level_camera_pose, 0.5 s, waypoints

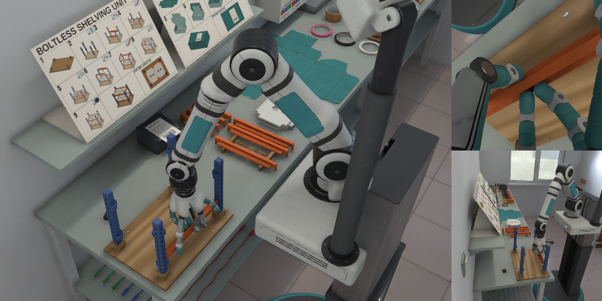R -93 1312 1023, 7 100 -5, -82 9 57, 18, tips 0 -18 147, 93 -30 143, 9 13 146, -9 14 145, -92 -30 143. Base. Camera 1417, 1 70 72, 100 -1 0
R477828506507600495418509557018t500500500i500500500m500500500r500500500l500500500 B500500500

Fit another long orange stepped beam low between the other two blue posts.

R477826506507600495418509557024t500498500i519494487m502502501r498502500l480494487
